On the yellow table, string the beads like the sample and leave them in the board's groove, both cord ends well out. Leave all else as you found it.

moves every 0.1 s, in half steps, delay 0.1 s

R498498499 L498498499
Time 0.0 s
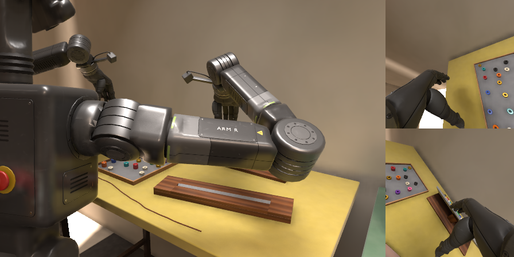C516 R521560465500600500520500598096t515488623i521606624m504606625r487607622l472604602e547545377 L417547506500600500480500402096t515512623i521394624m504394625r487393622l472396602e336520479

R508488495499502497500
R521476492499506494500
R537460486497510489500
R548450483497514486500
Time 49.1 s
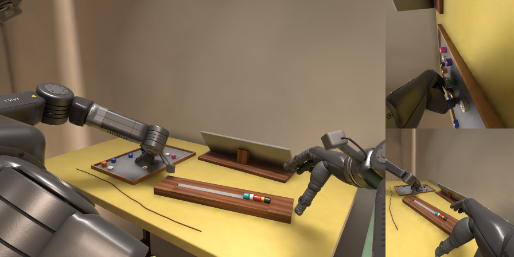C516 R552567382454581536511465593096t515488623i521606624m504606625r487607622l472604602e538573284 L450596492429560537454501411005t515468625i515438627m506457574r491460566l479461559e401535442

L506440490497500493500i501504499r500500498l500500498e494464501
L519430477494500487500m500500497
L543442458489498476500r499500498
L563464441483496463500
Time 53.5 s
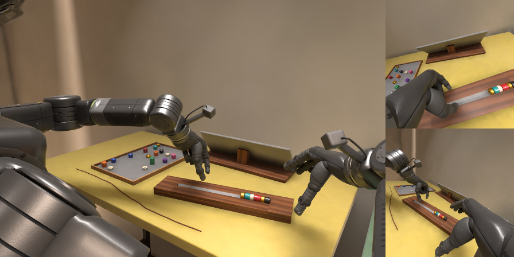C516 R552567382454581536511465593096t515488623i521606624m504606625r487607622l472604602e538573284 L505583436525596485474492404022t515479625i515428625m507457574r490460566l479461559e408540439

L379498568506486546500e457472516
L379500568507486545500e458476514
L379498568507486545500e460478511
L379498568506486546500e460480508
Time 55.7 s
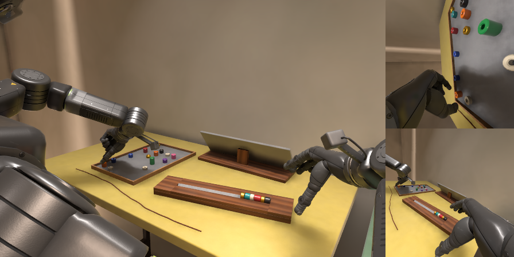C516 R552567382454581536511465593096t515488623i521606624m504606625r487607622l472604602e538573284 L421591482433574491514500401022t515479625i515428625m507457574r490460566l479461559e385525444

L499524502t500494500i500504500
L497518501t500495500i500504500
Lt500495500i500504500
Lt500495500i500504500
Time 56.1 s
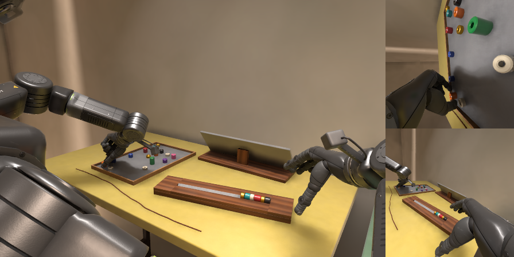C516 R552567382454581536511465593096t515488623i521606624m504606625r487607622l472604602e538573284 L421595482433573491514500401011t515471625i515433625m507457574r490460566l479461559e386528445

L498498499t500495500i500504500
Lt500495500i500504500
Lt500495500i500505500
L498496499t500497499i500503499
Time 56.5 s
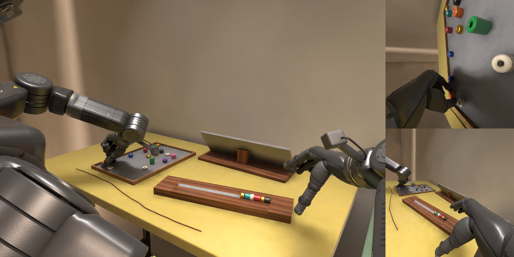C516 R552567382454581536511465593096t515488623i521606624m504606625r487607622l472604602e538573284 L421595482433574491514500401005t515466625i515437626m507457574r490460566l479461559e386528445

L497482501m500500498r500500498l500500499
L498464499l500500498
L509446494499502497500m500500497r500499498
L525440483497504489500
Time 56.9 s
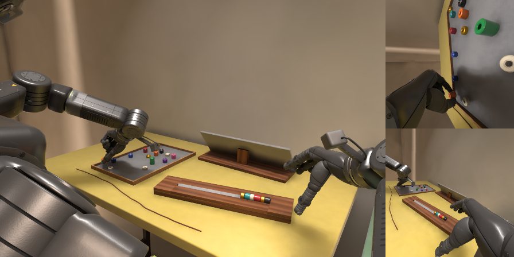C516 R552567382454581536511465593096t515488623i521606624m504606625r487607622l472604602e538573284 L421591482433574491514500401005t515466625i515437625m507456572r490460564l478461558e385526445

L552452466497506479500e503472495
L575470452494508468500e508480495
L598486441495512459500e517490496
L611492433493514451500e518498497
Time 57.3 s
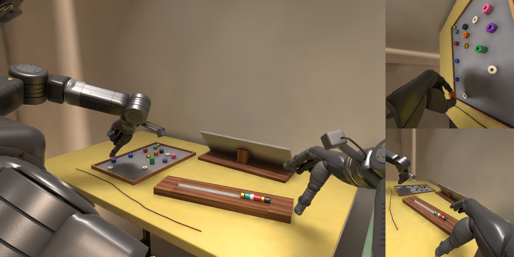C516 R552567382454581536511465593096t515488623i521606624m504606625r487607622l472604602e538573284 L433583475445583492509496400005t515466625i515437625m507456571r490459563l478461558e385521444

L616494429492514448500e520504498
L616494429492514448500e524512499
L617496430491516450500e524514499
L616496431491516450500e527518498
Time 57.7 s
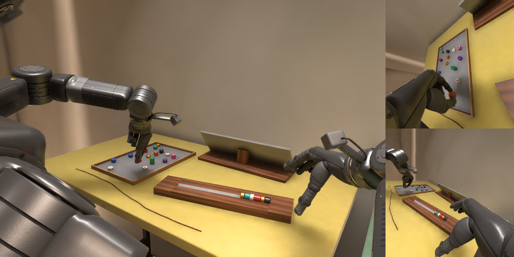C516 R552567382454581536511465593096t515488623i521606624m504606625r487607622l472604602e538573284 L458583461476597492496490401005t515466625i515437625m507456571r490459563l478461558e389522443

L615498430492514448500e527520498
L615498430492514448500e530528498
L615498430492514448500e534530495
L616500431492514448500e538534493
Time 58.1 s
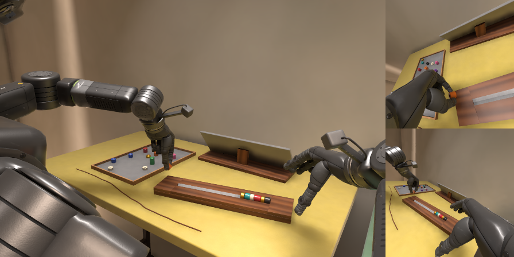C516 R552567382454581536511465593096t515488623i521606624m504606625r487607622l472604602e538573284 L483583447509599487482489402005t515466625i515437625m507456571r490459563l478461558e395525443

L616504431492514448500e541540491
L615508433492516448500e544550490
L611518435493514451500e547558485
L606526441495512455500e551564480
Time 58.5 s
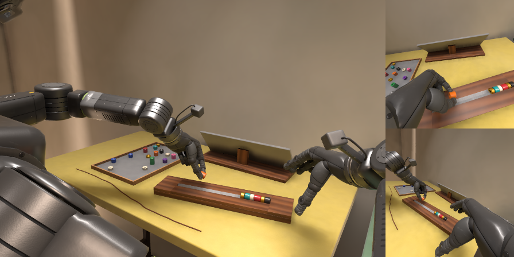C516 R552567382454581536511465593096t515488623i521606624m504606625r487607622l472604602e538573284 L508584433540589480469492405005t515466625i515437625m507456571r490459563l478461558e403533441

L587530451497510463500e544562478
L562534466497506475500e533554481
L532524482498504485500e520534487
L514514492
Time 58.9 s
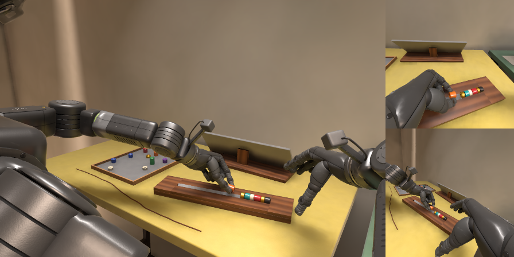C516 R552567382454581536511465593096t515488623i521606624m504606625r487607622l472604602e538573284 L525590424557578474462497408005t515466625i515437625m507456571r490459563l478461558e412544437

L507504497
L508504495
L507502497
L504500498
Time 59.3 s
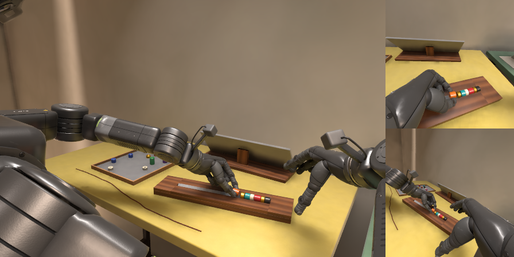C516 R552567382454581536511465593096t515488623i521606624m504606625r487607622l472604602e538573284 L527591423558577474461498408005t515466625i515437625m507456571r490459563l478461558e414546436

hold
hold
hold
L497498501502500504500t500499500i500501500
L498496499503500507500t501500500i500501500
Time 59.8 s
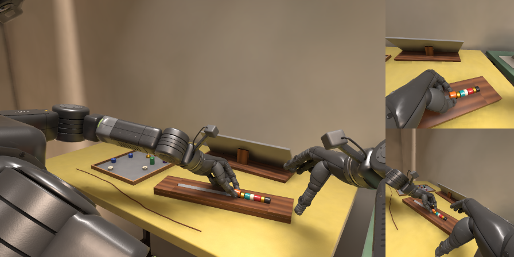C516 R552567382454581536511465593096t515488623i521606624m504606625r487607622l472604602e538573284 L528591423558577474462498408005t515466625i515437625m507456571r490459563l478461558e415547435

L498496499503500507500t500501500i500499500
Lt500502500i500498500
Lt500502500i500497500
L497496501t500503500i500497500
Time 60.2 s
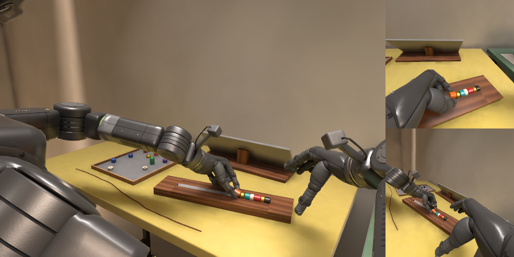C516 R552567382454581536511465593096t515488623i521606624m504606625r487607622l472604602e538573284 L528591423555580475462498408007t515468625i515435625m507456571r490459563l478461558e416545435

L497486501t500510500i500492500m500500502r500500501l500500501
L497476501r500500502
L490462505502500504500i500496500m500500502l500500502
L480458513505500510500m500500502l501500501
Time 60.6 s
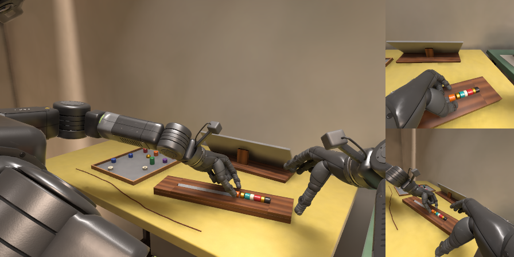C516 R552567382454581536511465593096t515488623i521606624m504606625r487607622l472604602e538573284 L528589423555580475462498408020t515477625i515428625m507457572r490459565l478461558e416544435

L461464528511502521500r500501501e493450507
L447478540515502533500e489444507
L432488552520502543500e487444506
L422492560523502550500e489448503
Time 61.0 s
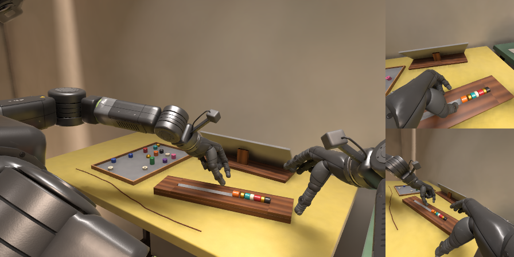C516 R552567382454581536511465593096t515488623i521606624m504606625r487607622l472604602e538573284 L519583429541589482461499408021t515479625i515428625m507457574r490460566l479461559e414536437

L418494562526502552500e490452501
L418494562525502551500e494458499
L418496559524502553500e498464496
L418496562524504553500e500470496
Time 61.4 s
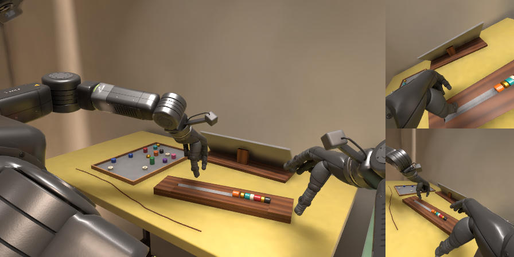C516 R552567382454581536511465593096t515488623i521606624m504606625r487607622l472604602e538573284 L502583442507600497460500408021t515479625i515428625m507457574r490460566l479461559e411526437

L418498562525504554500e501472494
L418502562526502552500
L420500560525502551500
L417502561525502551500
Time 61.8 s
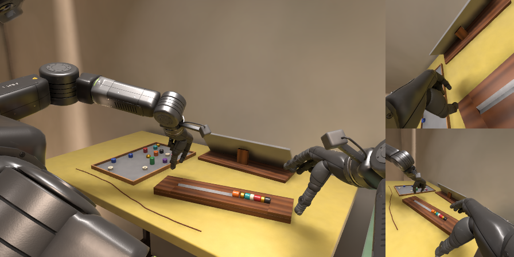C516 R552567382454581536511465593096t515488623i521606624m504606625r487607622l472604602e538573284 L485583455472595514458501409021t515479625i515428625m507457574r490460566l479461559e411520437

L416504563525502551500e505490496
L420510560525504551500e505494496
L425518555522504547500e508506498
L435526547519502541500e507514500
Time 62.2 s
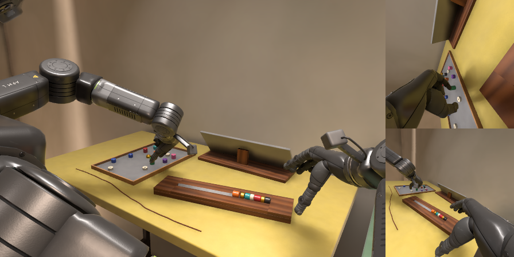C516 R552567382454581536511465593096t515488623i521606624m504606625r487607622l472604602e538573284 L468584468442576529455501410021t515479625i515428625m507457574r490460566l479461559e410518436

L452534536514500530500
L469532523510500518500
L485522509505502508500
L492510502
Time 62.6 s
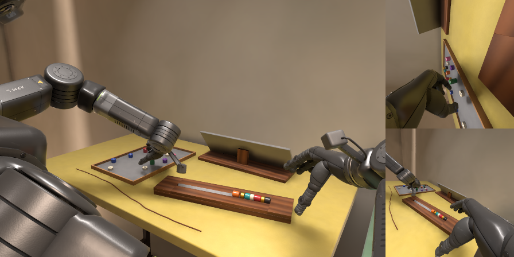C516 R552567382454581536511465593096t515488623i521606624m504606625r487607622l472604602e538573284 L459590475429561536455500411021t515479625i515428625m507457574r490460566l479461559e412522436

hold
L498500499500500500500
hold
hold
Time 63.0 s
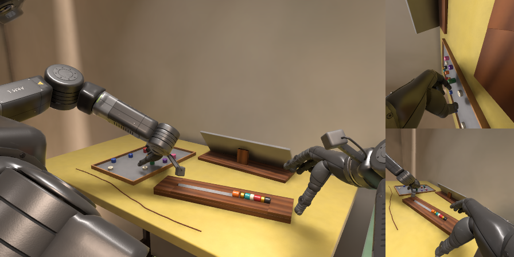C516 R552567382454581536511465593096t515488623i521606624m504606625r487607622l472604602e538573284 L459591475429560536455500411021t515479625i515428625m507457574r490460566l479461559e412523437

hold
L498514499t500493500i500505500
L498528499
L498532499t500494500i500505500
L497520501t500494500i500505500
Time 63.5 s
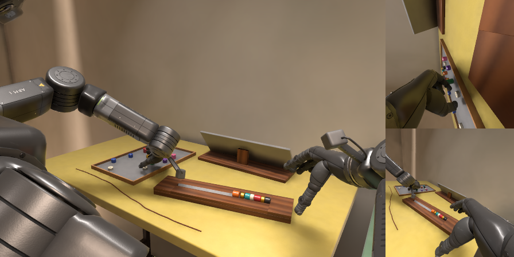C516 R552567382454581536511465593096t515488623i521606624m504606625r487607622l472604602e538573284 L459594475429560536455500411015t515474625i515431626m507457574r490460566l479461559e412525437

L496510500t500495500i500505500
Lt500494500i500505500
Lt501494500i501506500
Lt501493499i501507499
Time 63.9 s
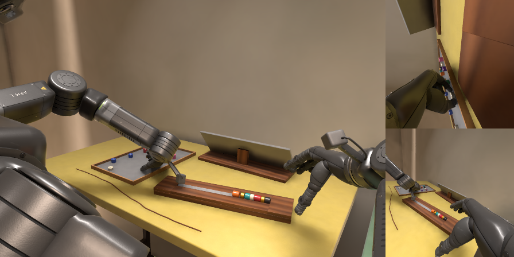C516 R552567382454581536511465593096t515488623i521606624m504606625r487607622l472604602e538573284 L459596475429560537455500411007t514468625i515435626m507457574r490460566l479461559e413527437

Lt501497499i501504499
L496498500t501496498i501505498m500500499r500499499l500500499
L496484500m500500498r500499498l500500498
L498464499498500499500m500500497r500500497
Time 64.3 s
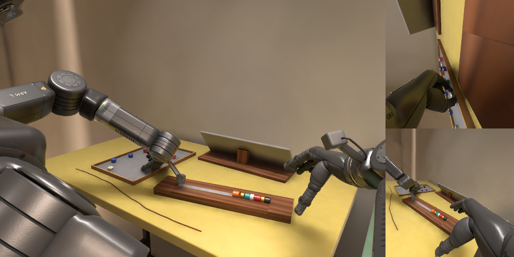C516 R552567382454581536511465593096t515488623i521606624m504606625r487607622l472604602e538573284 L459596475429560537455501411004t514466625i515436626m507457574r490460566l479461559e413527437

L507440493497500493500r500500498e492462497
L515430484494498487500e493458496
L533442471489498476500e493466496
L550466458482498465500e494482499
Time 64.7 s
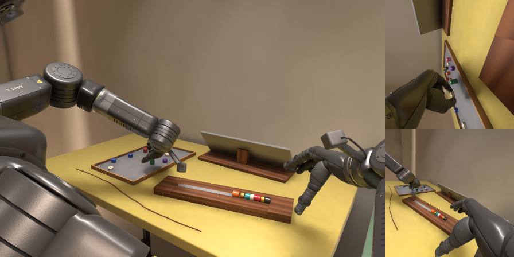C516 R552567382454581536511465593096t515488623i521606624m504606625r487607622l472604602e538573284 L460587473431564535455500411004t515466624i515437625m507456571r490460563l479461557e411520436

L565484446478498453500
L572488439475496446500
L576490435474496444500
L576492435472496442500e494514506
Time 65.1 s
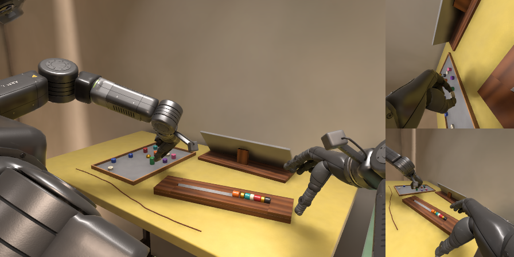C516 R552567382454581536511465593096t515488623i521606624m504606625r487607622l472604602e538573284 L474583463453585524456501410004t515466624i515437625m507456571r490460563l479461557e409518437

L576496435472498442500e494516506
L576496435472498442500
L576498435472496442500
L575498436472496442500
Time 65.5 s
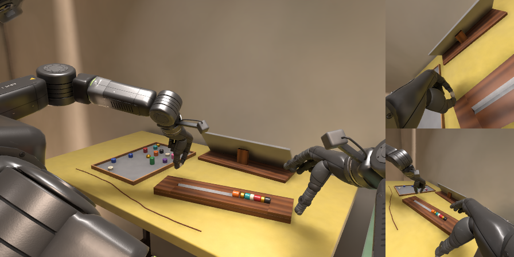C516 R552567382454581536511465593096t515488623i521606624m504606625r487607622l472604602e538573284 L491583449489599506459501409004t515466624i515437625m507456571r490460563l479461557e408522438

L575500436472496442500e499542506
L576504435472498442500e505548503
L576516435476498445500e513558499
L572528439477498450500e518568495
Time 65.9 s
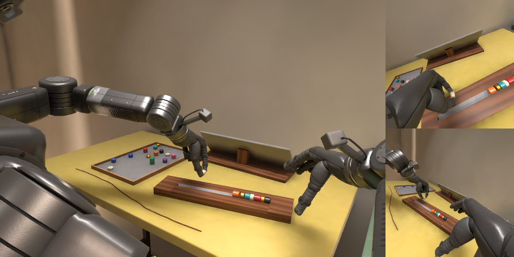C516 R552567382454581536511465593096t515488623i521606624m504606625r487607622l472604602e538573284 L508583436527595488461499408004t515466624i515437625m507456571r490460563l479461557e408530439

L559532452482498461500e518564490
L542532467486498473500e515556491
L523522482493500484500e510536492
L508514491497500493500e505520496
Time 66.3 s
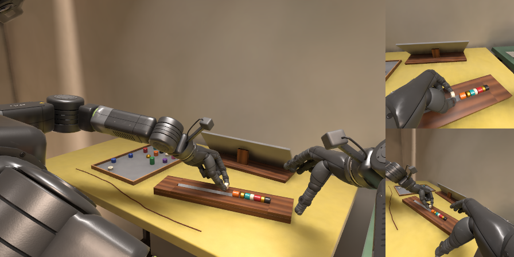C516 R552567382454581536511465593096t515488623i521606624m504606625r487607622l472604602e538573284 L522589426552582476462498408004t515466624i515437625m507456571r490460563l479461557e411542438

L505502496e508506495
L508504495e511504493
L508502495
L504500498
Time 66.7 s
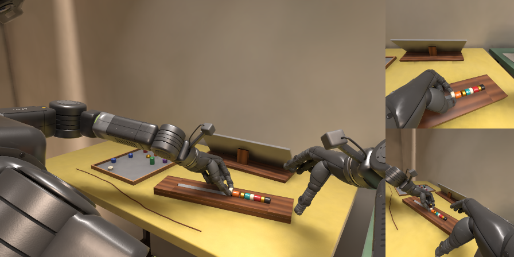C516 R552567382454581536511465593096t515488623i521606624m504606625r487607622l472604602e538573284 L524591424555580475462498408004t515466624i515437625m507456571r490460563l479461557e413544437

hold
hold
hold
hold
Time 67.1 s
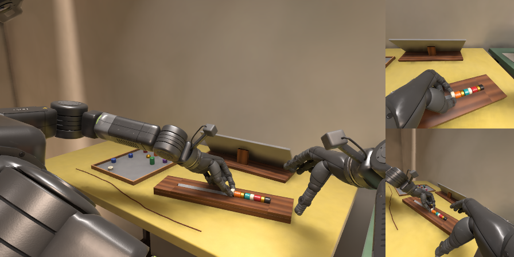C516 R552567382454581536511465593096t515488623i521606624m504606625r487607622l472604602e538573284 L525591424555580475462498408004t515466624i515437625m507456571r490460563l479461557e413545436

L498496499501500503500t500497499i500503499m500500499l500500499
L498496499503500507500t500499500i500501500l500500499
Lt500501500i500499500m500500501l500500501
Lt500501500i500499500m500500501l500500501
L498498499t500502500i500498500
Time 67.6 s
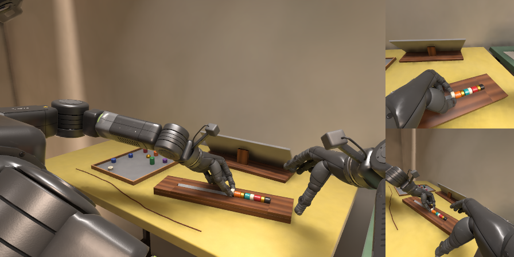C516 R552567382454581536511465593096t515488623i521606624m504606625r487607622l472604602e538573284 L525591424552582476462498408006t515467625i515436626m507456571r490460563l478461557e415543436

L498496499t500503500i500497500
L498486499t500507500i500494500r500500501
L496474500502500501500t501510500i500492500m500500501r500500502l501500501
L487462509502500504500i500495500m499500502
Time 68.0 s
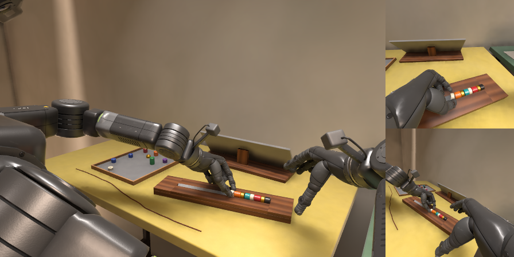C516 R552567382454581536511465593096t515488623i521606624m504606625r487607622l472604602e538573284 L525591424552582476462498408011t514471625i515433626m507456571r490460563l478461558e415543436

L476458520505500510500r500500502l501500501
L453464544511502521500m500500502l500500501e481452512
L433478562515502533500m500500501e473448514
L413488582519502541500e464448515
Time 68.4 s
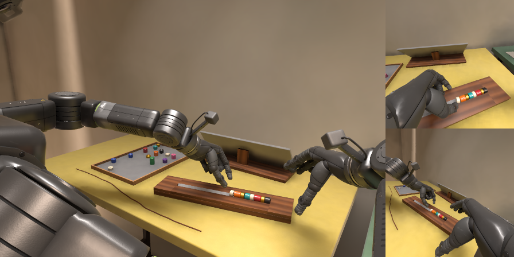C516 R552567382454581536511465593096t515488623i521606624m504606625r487607622l472604602e538573284 L521584428546586479462499408021t515479625i516428626m506456574r490460566l479461559e412537437

L405494591522502547500e464454513
L399496597523502550500e466458509
L400496595525504551500e472464506
L398496594525504551500e476468504
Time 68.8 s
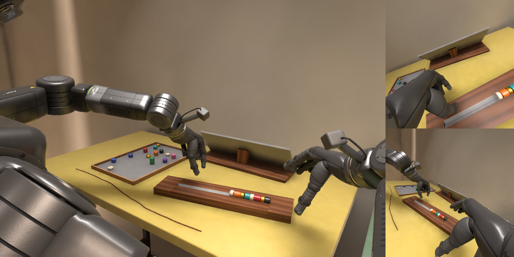C516 R552567382454581536511465593096t515488623i521606624m504606625r487607622l472604602e538573284 L502583446517598492461500408022t515479625i516428626m506456574r490460566l478461559e405527440

L399498597525502551500e479476503
L399498597525502551500e480478502
L399500597523502550500e485484502
L397500596525504551500e485488502
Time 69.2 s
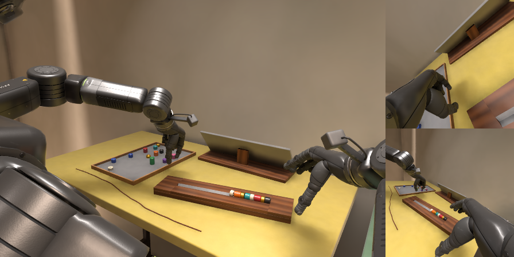C516 R552567382454581536511465593096t515488623i521606624m504606625r487607622l472604602e538573284 L480583466483598509459501409022t515479625i516428626m506456574r490460566l478461559e399522441

L397502596525502551500e487492501
L397506596525502551500e487498501
L397510596523502550500e489504503
L407518588522504544500e492512505
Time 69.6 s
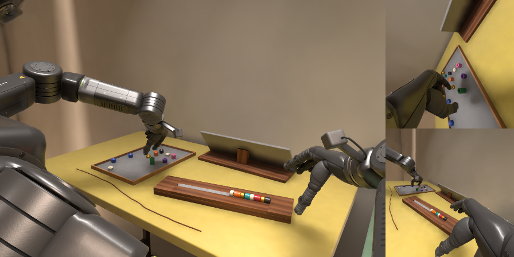C516 R552567382454581536511465593096t515488623i521606624m504606625r487607622l472604602e538573284 L459583486451584524457501410022t515479625i516428626m506456574r490460566l478461559e396520442

L417528575520502539500
L441534553515502528500
L463530533510502518500e496542507
L482520514e497532505
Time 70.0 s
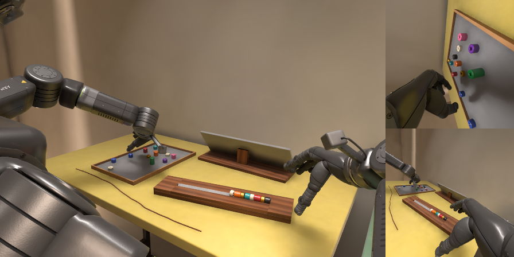C516 R552567382454581536511465593096t515488623i521606624m504606625r487607622l472604602e538573284 L442588502431563535455500411022t515479625i516428626m506456574r490460566l478461559e395523443

L491512506
L497502501500500500500
hold
hold
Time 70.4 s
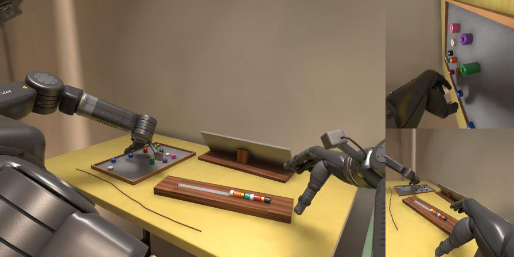C516 R552567382454581536511465593096t515488623i521606624m504606625r487607622l472604602e538573284 L440591504429560536455500411022t515479625i516428626m506456574r490460566l478461559e394527443

L498498499
hold
L498506499t500494500i500505500
L498520499
L498528499i500506500
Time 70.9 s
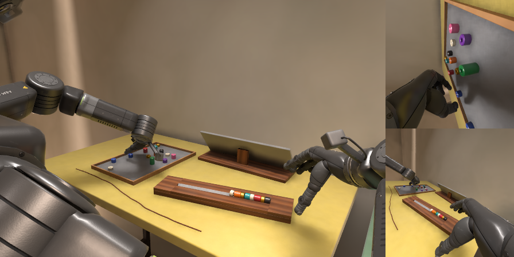C516 R552567382454581536511465593096t515488623i521606624m504606625r487607622l472604602e538573284 L440592504429560536455500411017t515476625i516430626m506456574r490460566l478461559e394528443

L498526499t500495500i500506500
L498516499i500506500
Lt500496500i500506500
Lt500495500i500506500
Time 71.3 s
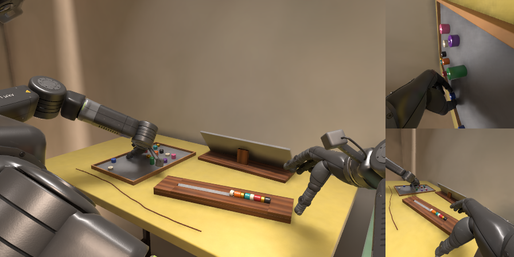C516 R552567382454581536511465593096t515488623i521606624m504606625r487607622l472604602e538573284 L440596504429560536455500411009t515470625i516437626m506456574r490460566l478461559e395531443

Lt500495500i501507500
Lt500498499i500504499
Lt501497499i501505498m500500499r500500499l500500499
L497490501m500500498r500500498l500500498
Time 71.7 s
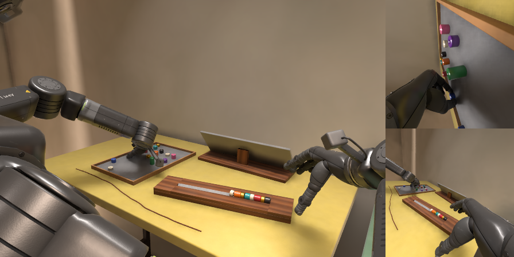C516 R552567382454581536511465593096t515488623i521606624m504606625r487607622l472604602e538573284 L440596504429560536455500411006t515469625i515440626m506456574r490460566l478461559e395531443

L498474499m500500497r500500497
L501452494499500497500i500503499
L510434485497500493500
L526436469492498483500e495462497
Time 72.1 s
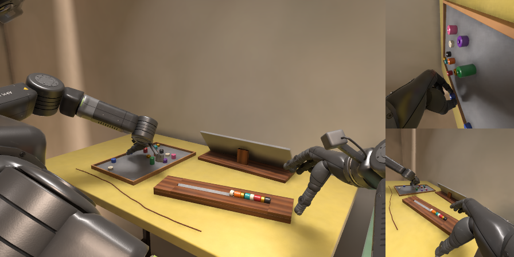C516 R552567382454581536511465593096t515488623i521606624m504606625r487607622l472604602e538573284 L441591503430561536455500411006t515469625i516440626m506456571r490460563l478461557e394529443

L547454452486498473500e500470496
L567476431483498463500e505482496
L580488418480498457500
L587492411476498452500
